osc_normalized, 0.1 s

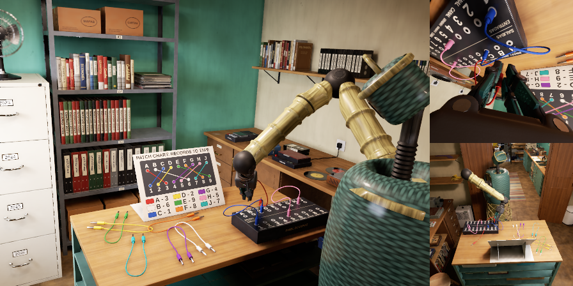R 653 -224 993, 29 -56 -77, 88 47 -1, 12. Camera -149 907 1575, 64 -72 -26, -74 -67 5

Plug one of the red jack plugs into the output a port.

[-0.008, -0.002, -0.007, 0.000, 0.000, 0.000, 1.00]
